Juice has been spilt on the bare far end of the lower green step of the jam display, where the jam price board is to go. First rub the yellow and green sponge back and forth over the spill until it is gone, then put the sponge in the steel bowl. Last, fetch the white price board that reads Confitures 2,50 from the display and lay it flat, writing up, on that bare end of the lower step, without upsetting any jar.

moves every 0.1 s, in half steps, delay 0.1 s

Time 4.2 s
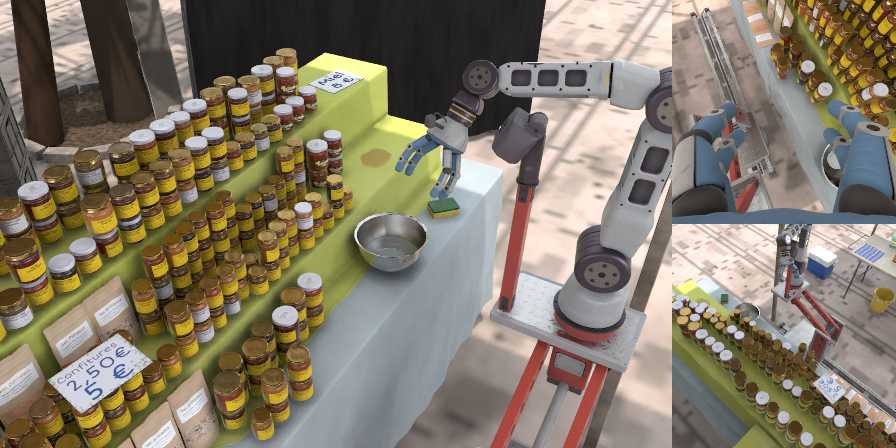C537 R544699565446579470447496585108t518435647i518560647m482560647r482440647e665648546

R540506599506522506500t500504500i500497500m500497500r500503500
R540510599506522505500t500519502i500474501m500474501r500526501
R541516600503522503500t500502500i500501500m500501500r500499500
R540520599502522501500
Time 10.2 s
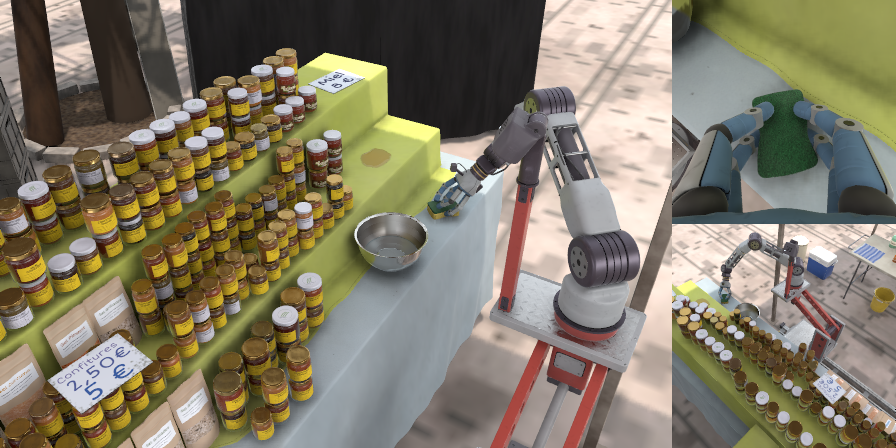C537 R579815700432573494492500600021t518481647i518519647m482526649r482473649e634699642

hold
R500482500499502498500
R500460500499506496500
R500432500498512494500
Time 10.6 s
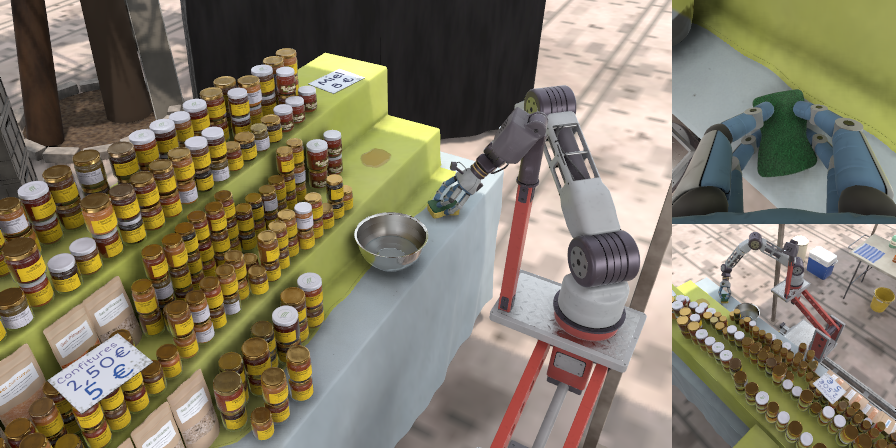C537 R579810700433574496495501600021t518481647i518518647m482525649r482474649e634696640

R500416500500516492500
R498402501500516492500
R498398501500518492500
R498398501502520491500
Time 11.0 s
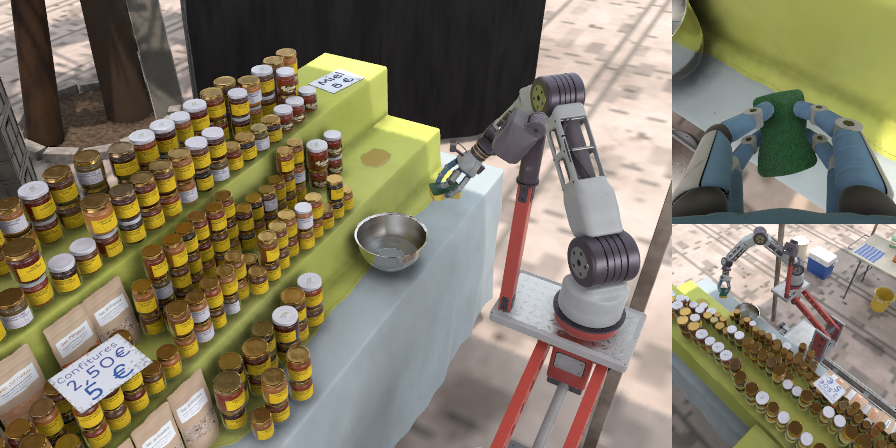C537 R579792700437578503506501600021t518482647i518518647m482525649r482474649e634682628

R494396502502520493500
R486400510503522495500
R474404518503524497500
R457418532504526499500
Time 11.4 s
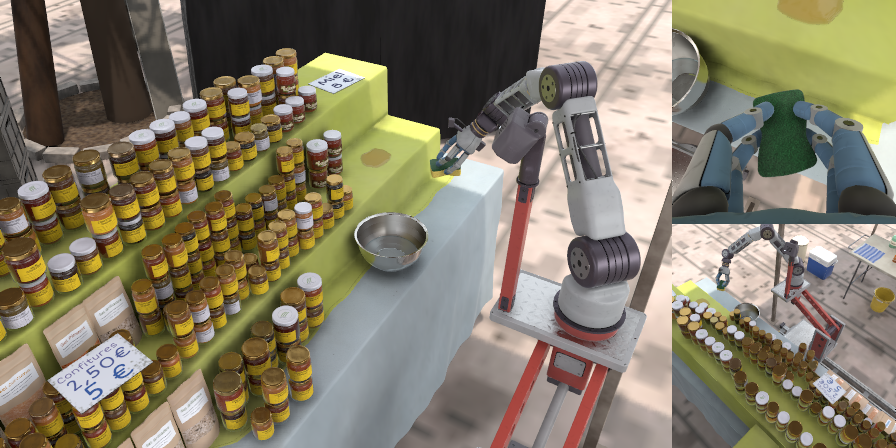C537 R576770702442580515523499597021t518482647i518518647m482525649r482474649e634670616

R442434545504524499500
R431458554504522501500
R422476561503522503500
R419492564503520503500
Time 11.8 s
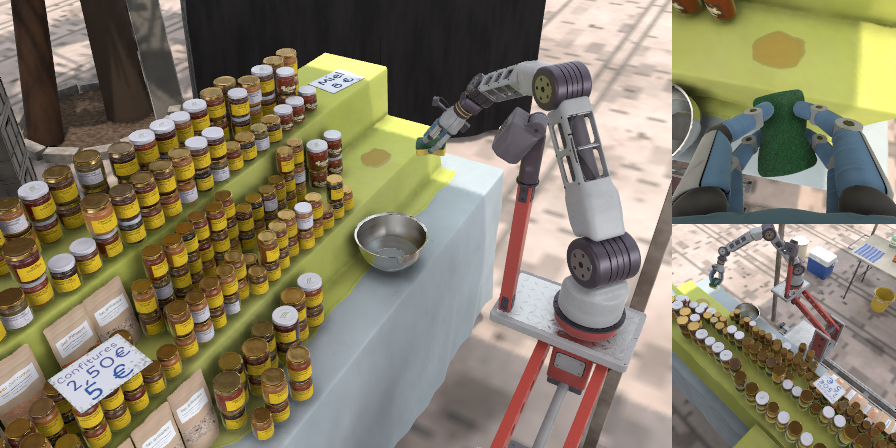C537 R560759715446579527541497591021t518482647i518518647m482525649r482474649e627672616

R419500562504518505500
R419506564504518507500
R419508564505518509500
R419510564505518511500
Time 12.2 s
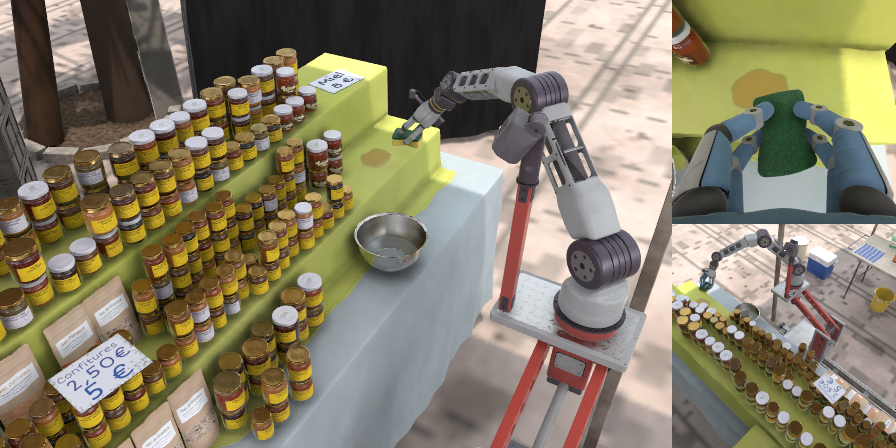C537 R542760729446576536553497585021t518482647i518518647m482525649r482474649e617684624

R422514561505518511500
R431534554503516510500
R442550545501514510500
R464558528
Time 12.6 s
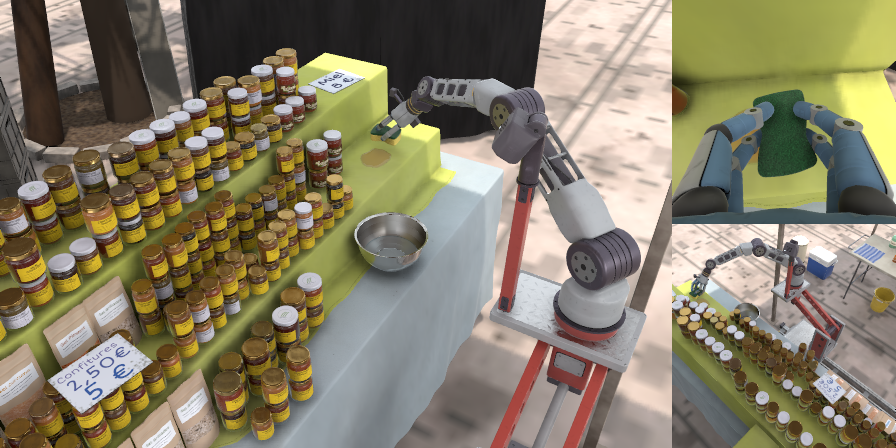C537 R529767739445572542561500579021t518482647i518518647m482525649r482474649e608699632

R483552513501504502500
R495540506
R498532501
R500516500
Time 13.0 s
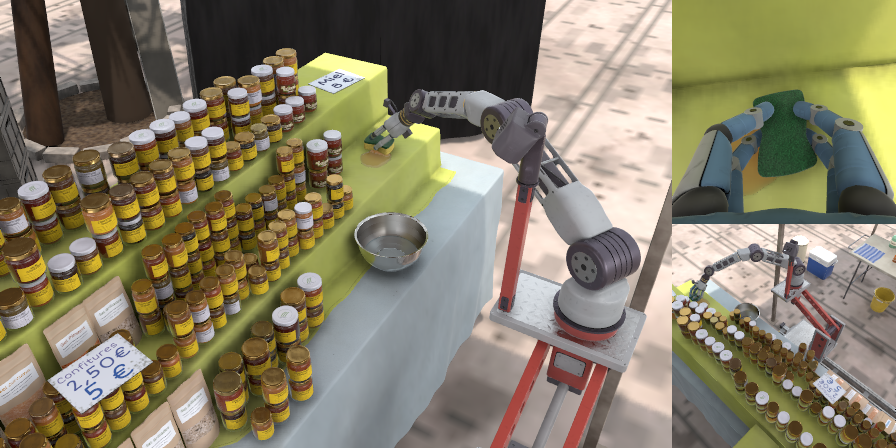C537 R527776741446572544563500578021t518482647i518518647m482525649r482474649e606705635

hold
hold
hold
R495504491
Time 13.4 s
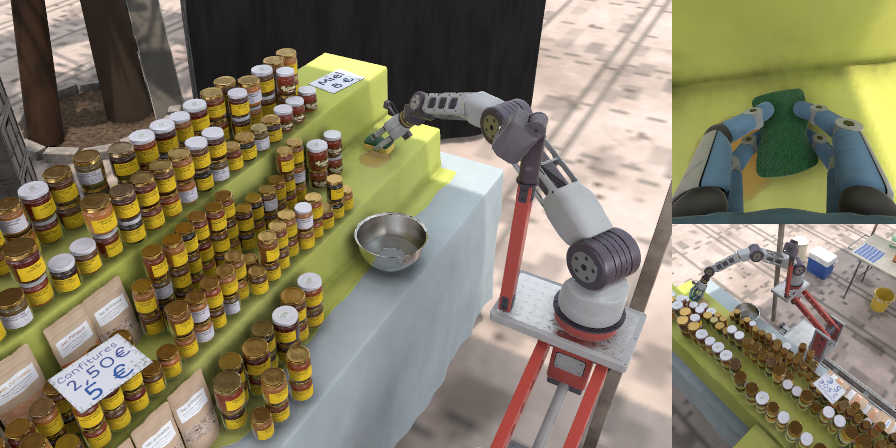C537 R527776741446572544563500578021t518482647i518518647m482525649r482474649e606705635

R486504475
R468504451
R450506425
R441504409
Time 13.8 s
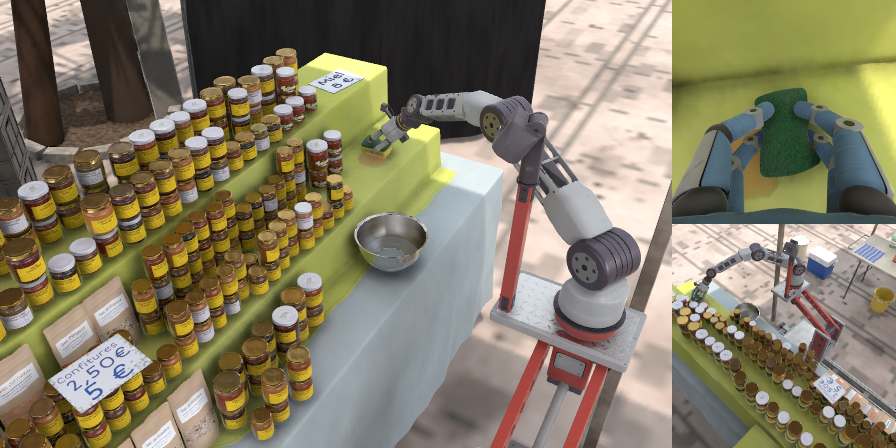C537 R521776732446571544563500578021t518482647i518519647m482527649r482477649e603700630

R439504403
R445506414
R457506436
R480504468
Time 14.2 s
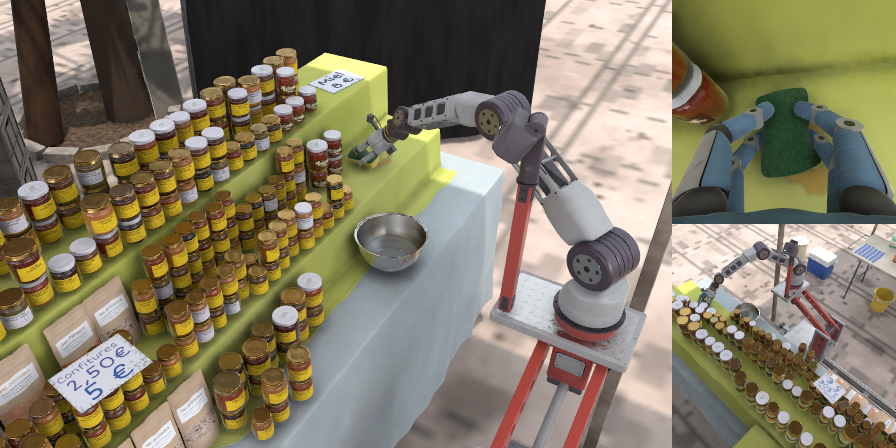C537 R510776715446571544563499578021t518482647i518519647m482528649r482477649e598693621

R503504503
R526506538
R546506570
R561504590
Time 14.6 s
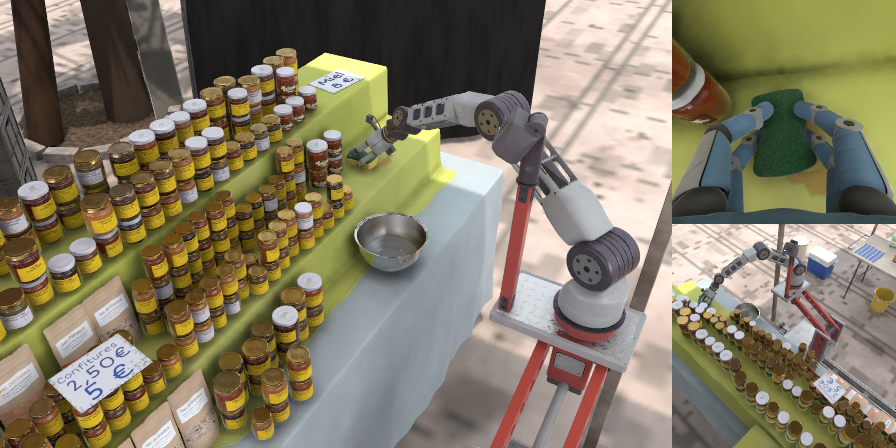C537 R514776722445572543562500578022t518481647i518518647m482523649r482473650e600695624

R565506595
R559504583
R548504561
R529506527
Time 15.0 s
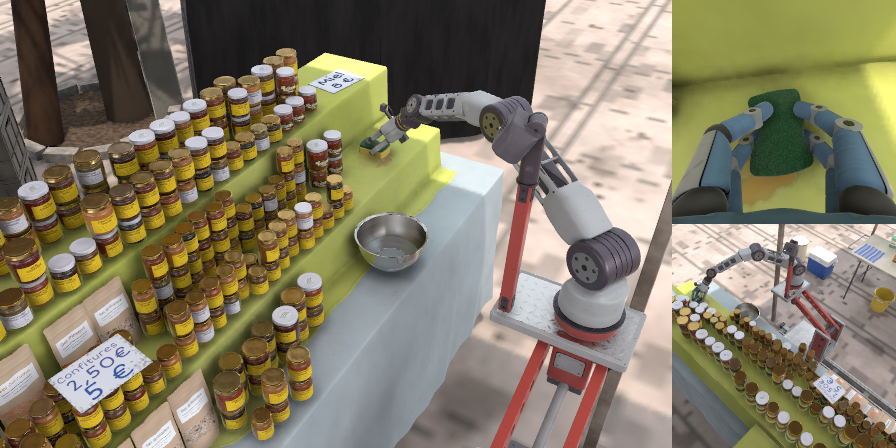C537 R526776738445572543562501578022t518481647i518518647m482522648r482470650e605703633

R507506489
R486504454
R466504423
R451504402
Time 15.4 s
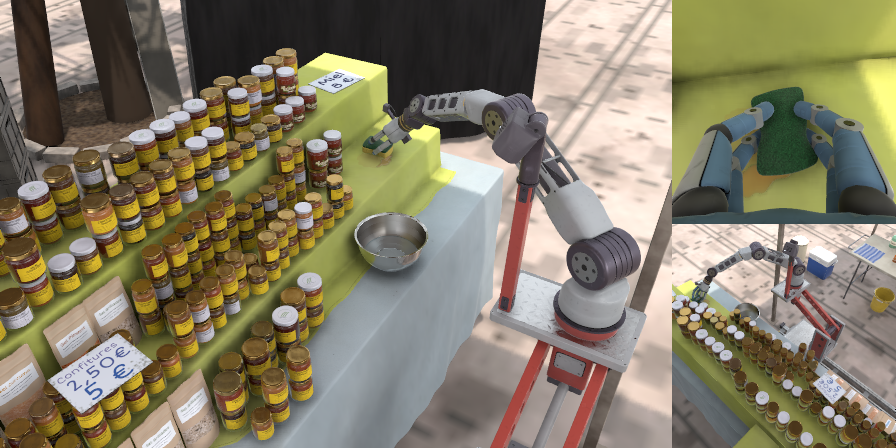C537 R523776728445571544563500578022t519482647i518520647m482526649r482476649e604697629

R448504397
R456506409
R468506430
R491504463
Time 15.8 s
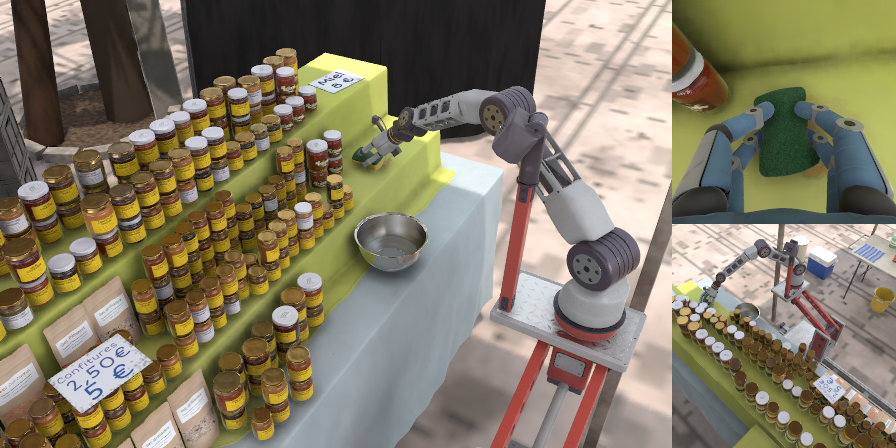C537 R515776712446571544563499578022t519482647i518520647m482527649r482476649e600689619

R513506496
R537506533
R557504562
R569504583
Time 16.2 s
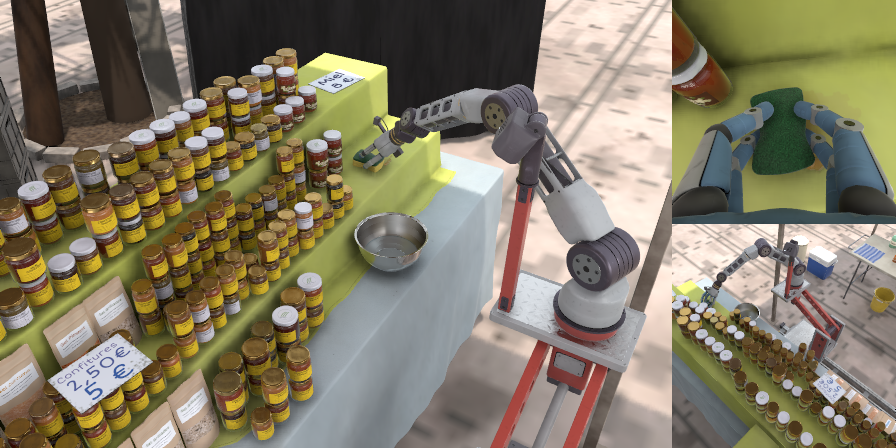C537 R521776718445572544563500578022t519481647i518519647m482522649r482471650e603689622

R573506589
R565504576
R553504557
R531504526
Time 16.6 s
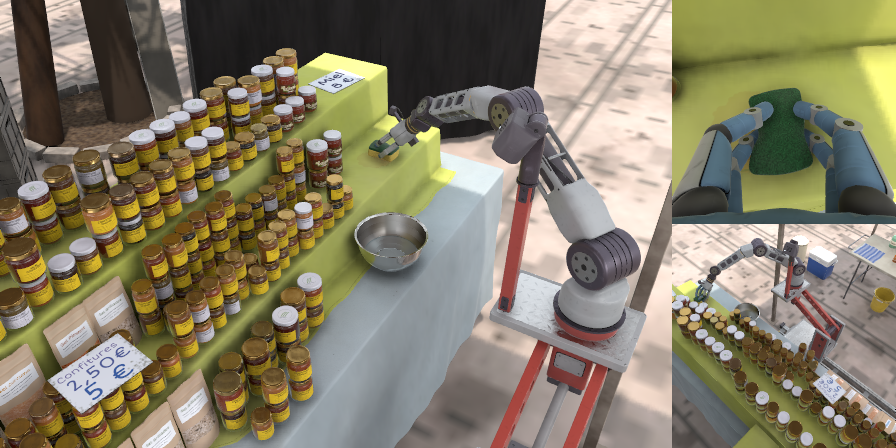C537 R533776733445572543562501578022t519481647i518518647m482522648r482470650e609695630

R507504489
R482504455
R461504426
R445504408
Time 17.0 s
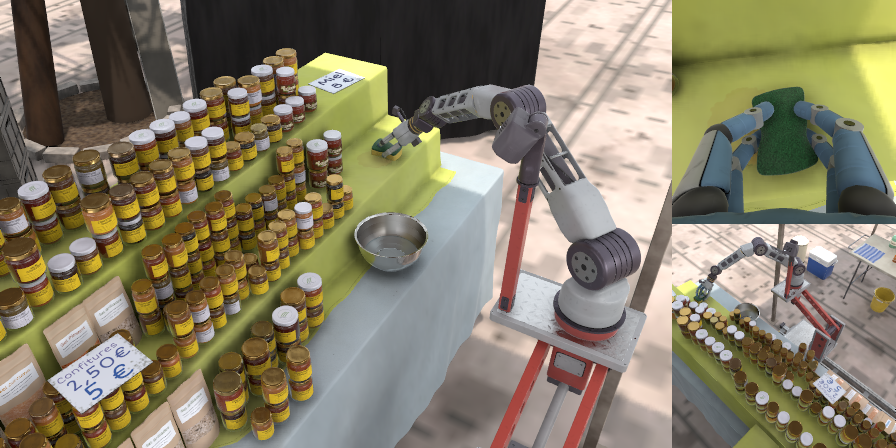C537 R530776724446571544563500578022t519482647i518520647m482526649r482476649e608690626

R439504402
R445506414
R459504435
hold
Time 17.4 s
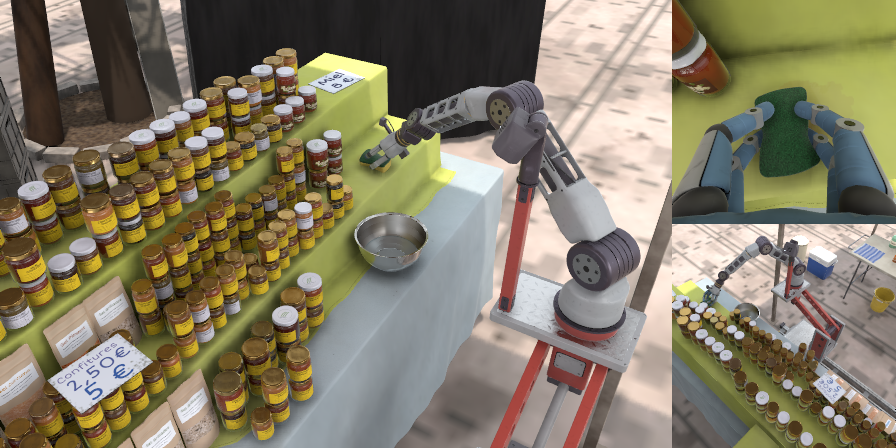C537 R521776710446571544563499578022t519482647i518520647m482527649r482477649e603684617

R503506503
R525506541
R544504570
R561504590
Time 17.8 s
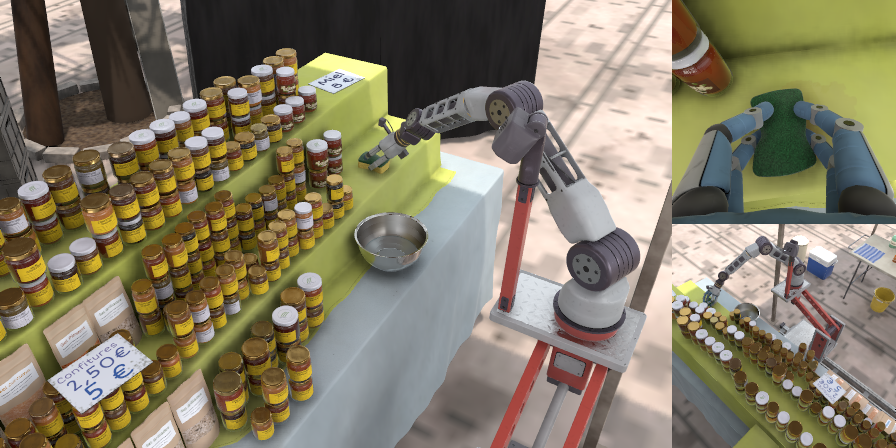C537 R526776718445572543562500578022t519481647i518519647m482523649r482472650e605687620

R565506595
R555504584
R542504562
R529506539
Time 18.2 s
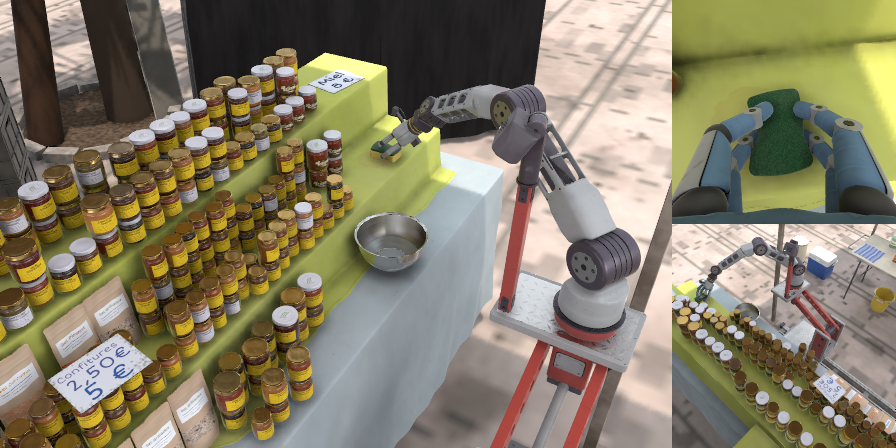C537 R535776732445572543562501578022t519481647i518518647m482521648r482469650e610694629

R515504521
hold
hold
hold
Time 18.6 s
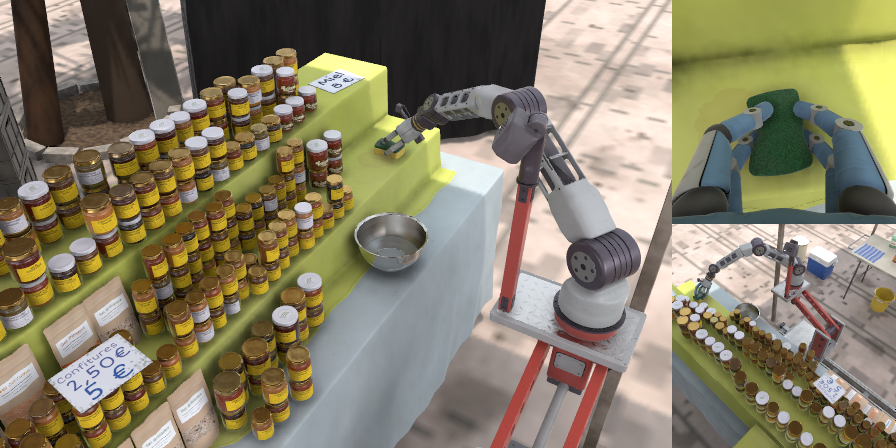C537 R536776734445572543562501578022t519481647i518518647m482521648r482469650e611695631

hold
R513490496
R523472485503500497500
R537456464
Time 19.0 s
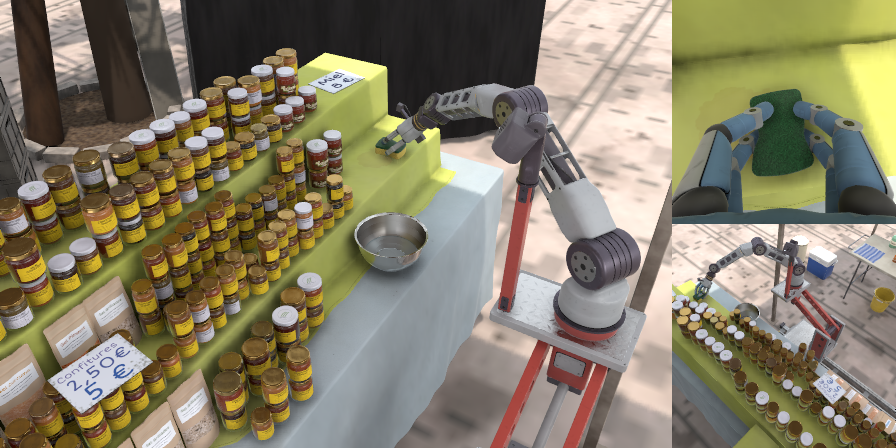C537 R540772732446572544563499578021t518481647i518518647m482524649r482473650e612691629

R544452445501498496500
R551466426498498494500
R550486412494498494500
R548498404491496492500
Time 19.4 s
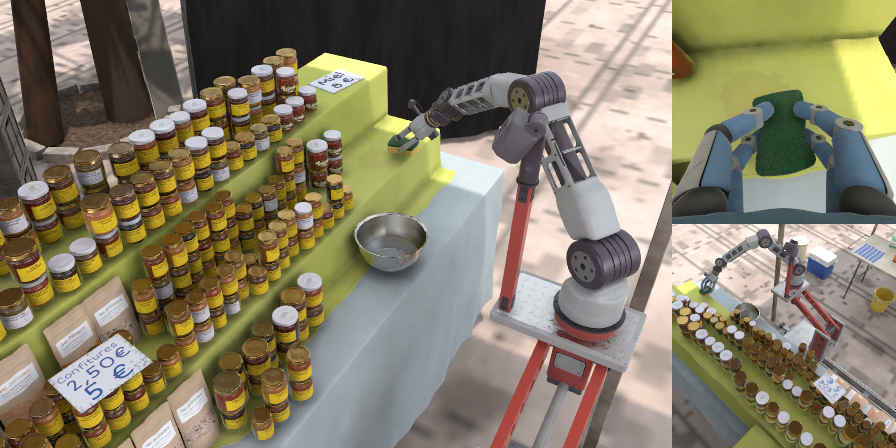C537 R550767716448574542561498579021t518481647i518518647m482524649r482473650e619676617

R544506403491496492500
R537516401493494492500
R529522401493492490500
R520530408491492490500
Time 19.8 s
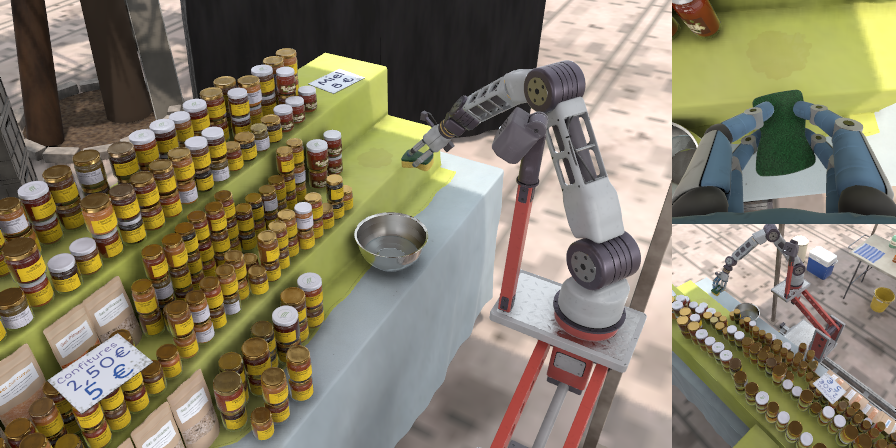C537 R557770697451579537558498581021t518481647i518518647m482524649r482473650e624666606

R513532419491492492500
R508528437492492494500
R504518457
R502510479498498499500
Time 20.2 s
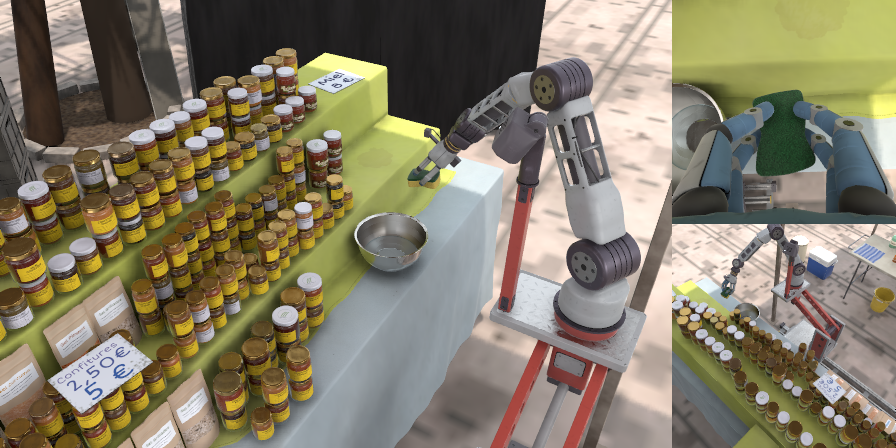C537 R559775683453582531554500584021t518481647i518518647m482524649r482473650e624663601

hold
hold
hold
B499500500
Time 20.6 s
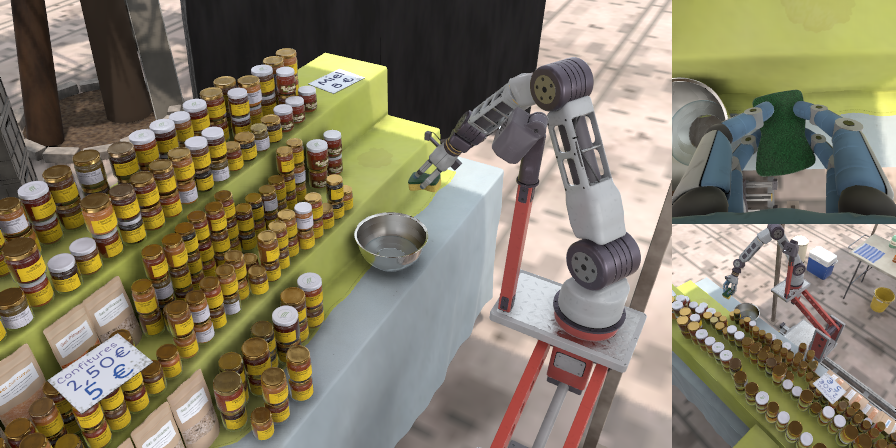C537 R559776682453583530554500584021t518481647i518518647m482524649r482473650e624663601

B493500500
B481500500
B466500500
B454499500
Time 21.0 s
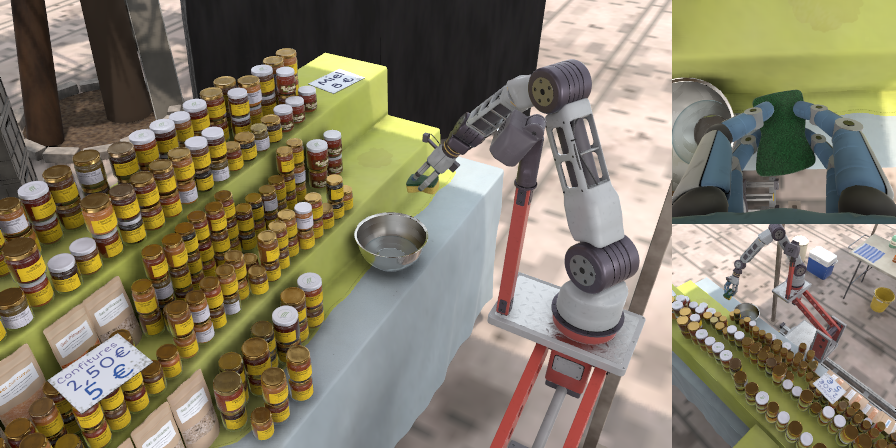C537 R554776674453583530554500584021t518481647i518518647m482524649r482473650e620663595

B445499500
B439500499
B437500499
B440499499
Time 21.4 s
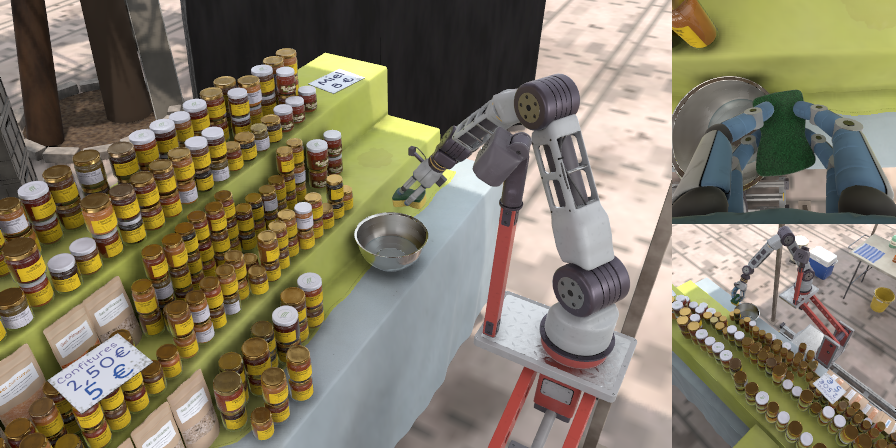C537 R540776652453583530554500584021t518481647i518518647m482524649r482473650e607663573

B446499500
B454500500
B465500500
B478499500
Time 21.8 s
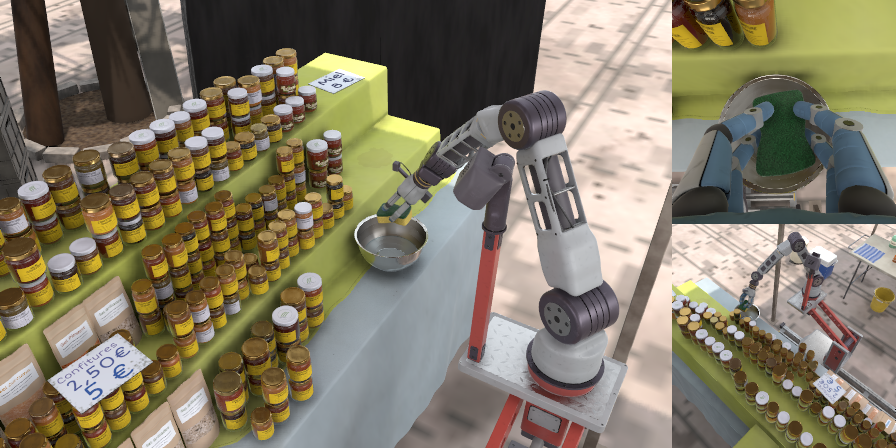C537 R530776636453583531554500584021t518481647i518518647m482524649r482473650e596663556

hold
hold
hold
hold
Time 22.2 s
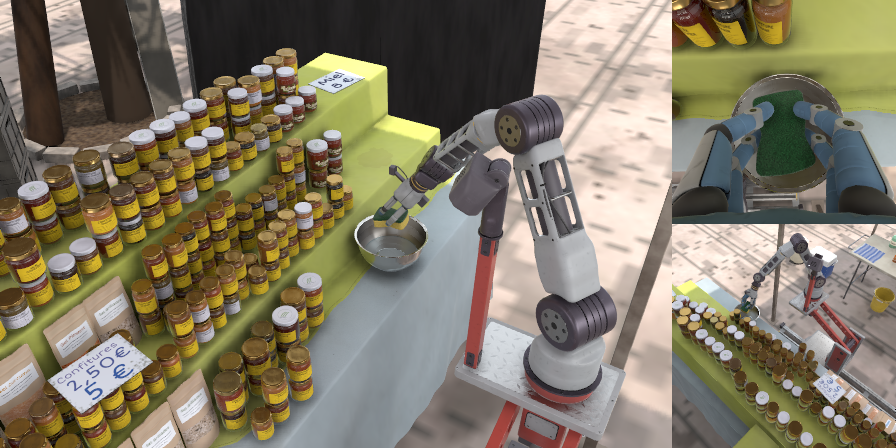C537 R530776636453583530554500584021t518481647i518518647m482524649r482473650e595663554

hold
R500502500
R498518501
R497536503
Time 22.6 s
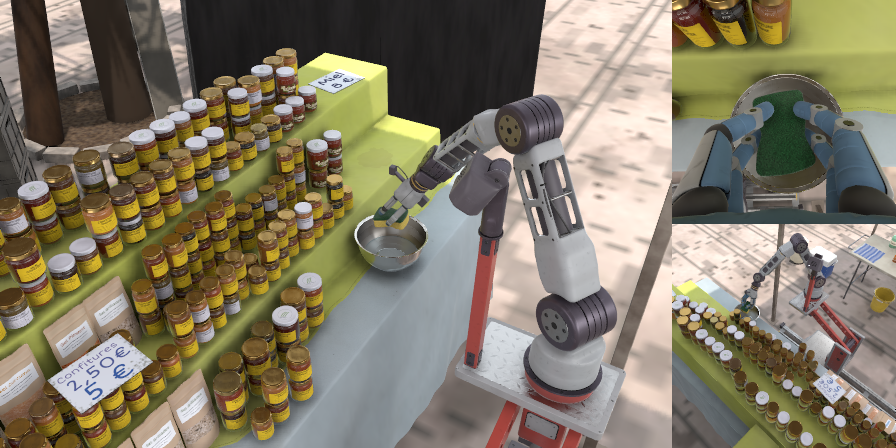C537 R530778636453583530554500584021t518481647i518518647m482524649r482473650e594663555

R497556503
R497570503
R497576503
R499576502
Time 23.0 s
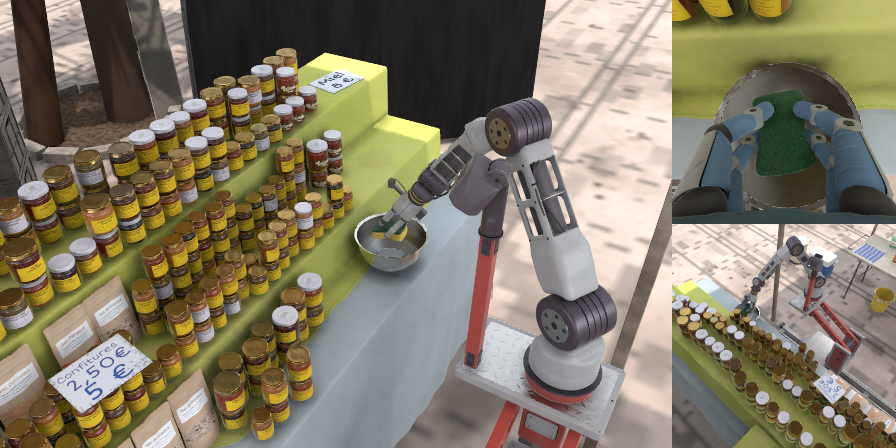C537 R529793637453583530554500584021t518481647i518518647m482524649r482473650e590670562

R500576500
R500572500499498498500
R500556500
R500538500500500500500
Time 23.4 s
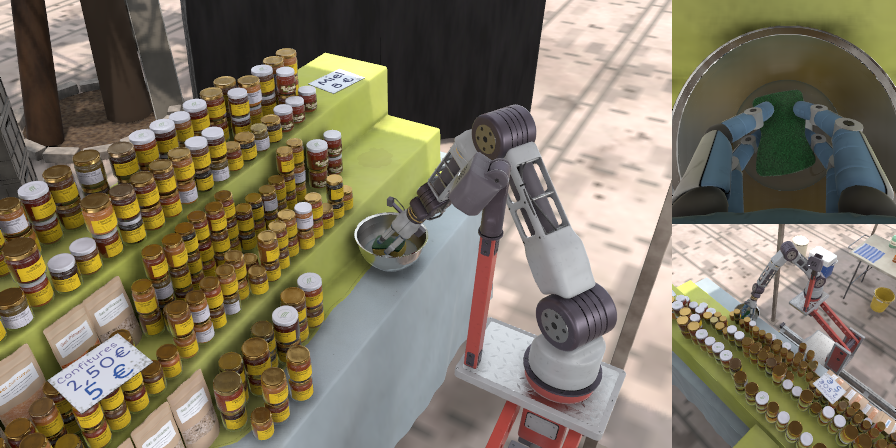C537 R529806637453583530553500585021t518481647i518518647m482524649r482473650e586677570

R502518499
R500506500
hold
hold
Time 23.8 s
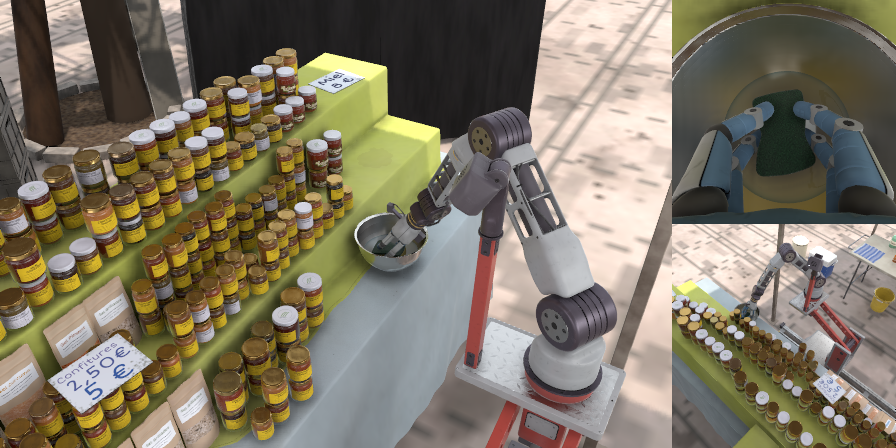C537 R529808637453583530554500584021t518481647i518518647m482524649r482473650e585679572

Rt500498499i500503500m500494498r500509497
Rt500478499i500515500m500513499r500488498
Rt500475500i500516501m500514499
Rt500479500i500516501m500514499r500487499
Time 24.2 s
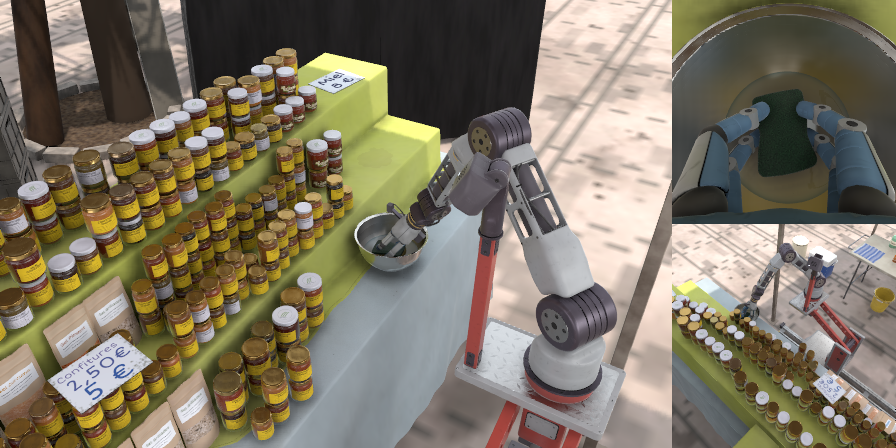C537 R529808637453583530554500584048t518465647i518529647m482535649r482464649e585679571

Ri500516500m500514498r500487498
Rm500511498
hold
hold
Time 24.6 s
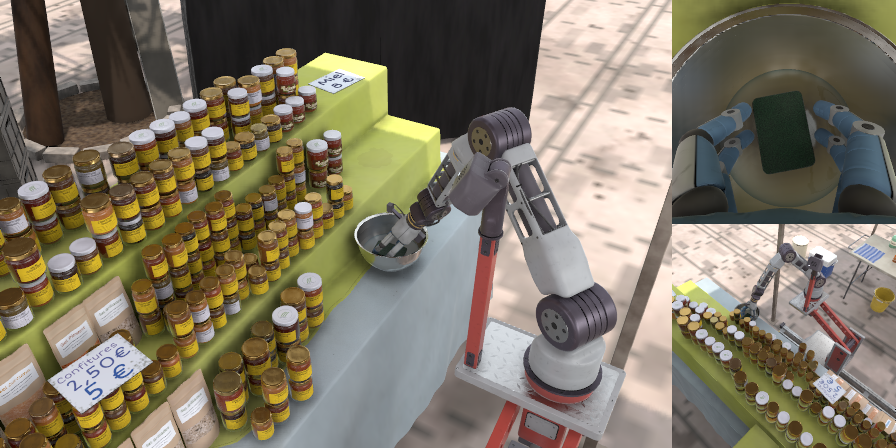C537 R529808637453583530554500584072t518456647i518544647m482548647r482452647e585679571

hold
hold
hold
hold
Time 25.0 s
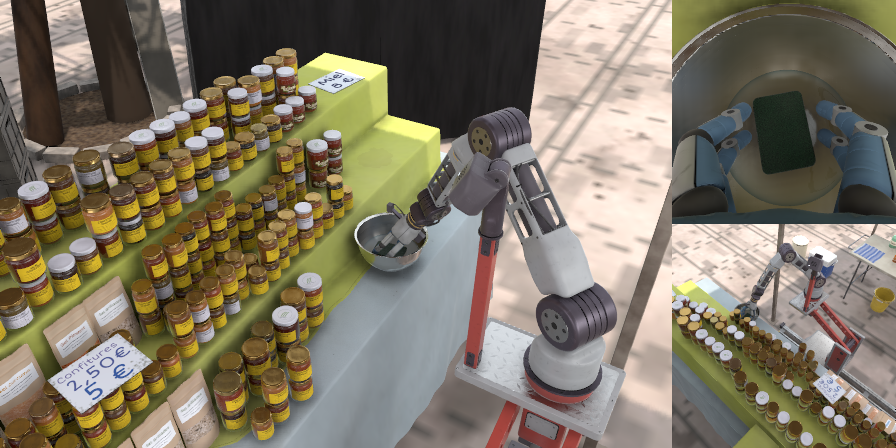C537 R529808637453583530554500584072t518456647i518544647m482549646r482451647e585679571

R502486499499506502500t500503500i500497500m500496500r500503500
R504470499496512507500t500507500i500494500m500492500r500507500
R505450496491518513500t500510500i500490500m500489500r500510500
R505440496488524516500t500511500i500489500m500488500r500512500
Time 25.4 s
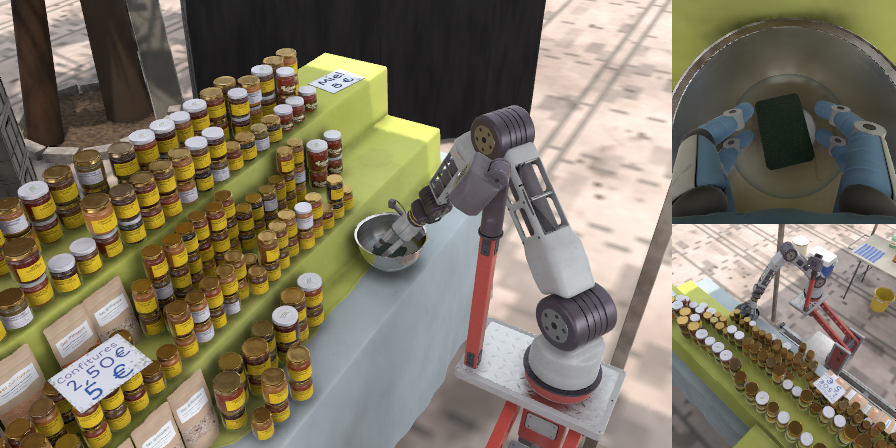C537 R530803636451582531560506580061t518462647i518539647m482543646r482457647e587675569

R506430498488528516500t500510500i500489500m500488500r500512500
R506430500486528517500t500505500i500495500m500489500r500512500
R509428502487528519500t500503500i500495500m500495500r500505500
R510428505487530521500m500496500r500505500
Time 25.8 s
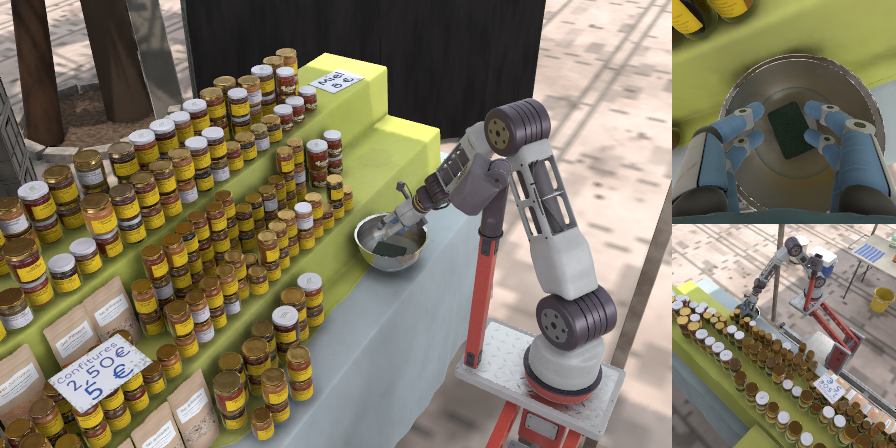C537 R531787636447578534573522564044t518471647i518530647m482530646r482469647e593667561

R509428508487530521500t500505499i500492498m500495499r500505499
R509432510487528519500t500501500i500499500m500499500r500502500
R510432514487528519500m500499500r500501500
R511432515487528521500
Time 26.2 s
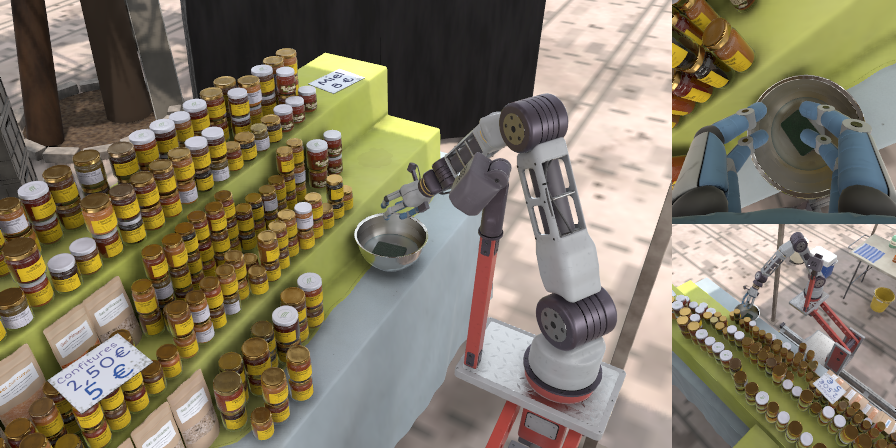C537 R534770639444573539581540542038t518473647i518527647m482528646r482472647e599661553

R512432519487528521500
R513434521487528521500
R516434524487528521500
R516434526487528521500
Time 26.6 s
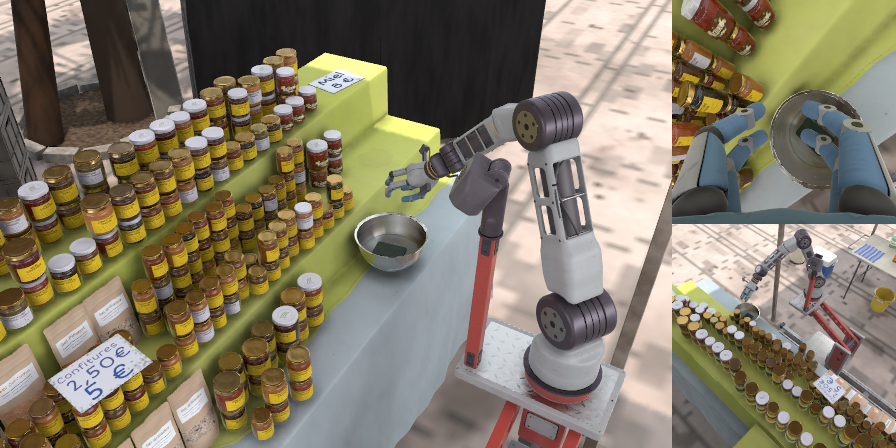C537 R536757643442569543581554523039t518472647i518528647m482528646r482472647e603657547

R514434527487526521500
R514434527487526521500
R514438527487526521500
R512442526489524520500
